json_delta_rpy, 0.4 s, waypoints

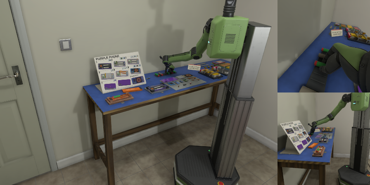R 335 -648 23, 24 -35 -90, -81 -58 1, 4, tips 15 33 124, 16 60 126, 6 43 74, -10 40 65. Base. Camera 472 1301 722, 7 -90 -44, -100 -8 1

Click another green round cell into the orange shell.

{"arm": {"position": {"x": -0.1, "y": 0.0, "z": 0.2}, "grip": 0.00, "thumb": {"thumb_x": 1.0, "thumb_y": 11.8, "thumb_z": -3.9}, "index": {"index_x": 2.0, "index_y": -12.5, "index_z": -3.6}, "middle": {"middle_x": 0.1, "middle_y": 0.1, "middle_z": -5.2}, "ring": {"ring_x": 0.0, "ring_y": -0.3, "ring_z": -5.1}}}
